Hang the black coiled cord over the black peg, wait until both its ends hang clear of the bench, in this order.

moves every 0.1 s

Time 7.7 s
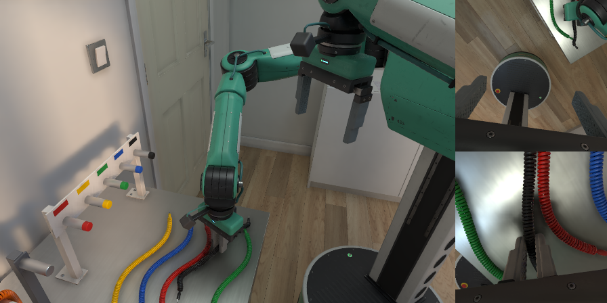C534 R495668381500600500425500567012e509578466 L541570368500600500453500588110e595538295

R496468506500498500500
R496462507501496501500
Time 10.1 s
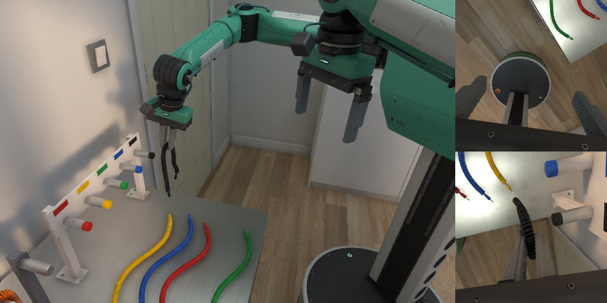C534 R458621427484599505406483529012e512552504 L541570368500600500453500588110e595538295

hold
R502499500
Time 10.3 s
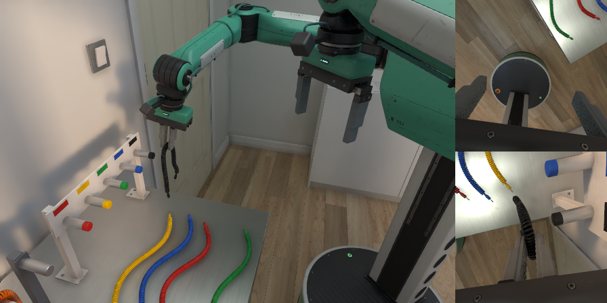C534 R458621427484599505406483529012e512552504 L541570368500600500453500588110e595538295

R503499499
hold
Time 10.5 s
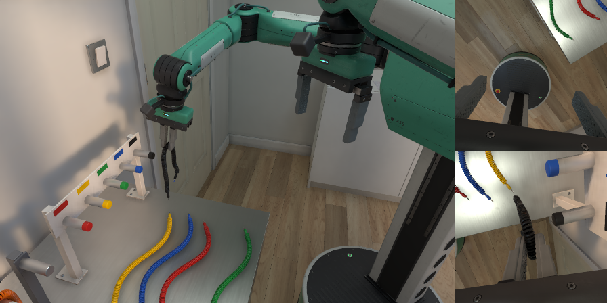C534 R458621427484599505406483529012e512552504 L541570368500600500453500588110e595538295

hold
hold
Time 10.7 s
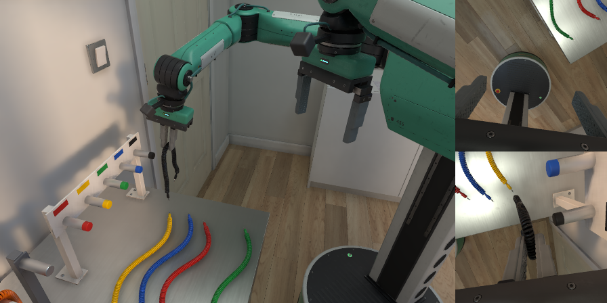C534 R458621427484599505406483529012e512552504 L541570368500600500453500588110e595538295

hold
hold
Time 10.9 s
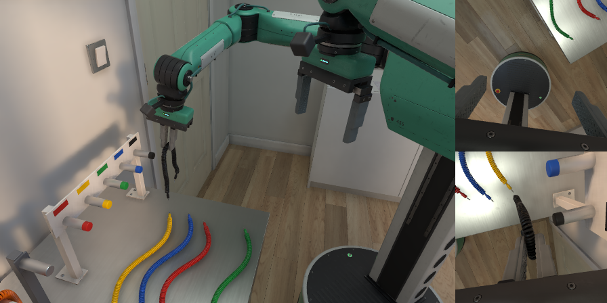C534 R458621427484599505406483529012e512552504 L541570368500600500453500588110e595538295

hold
hold
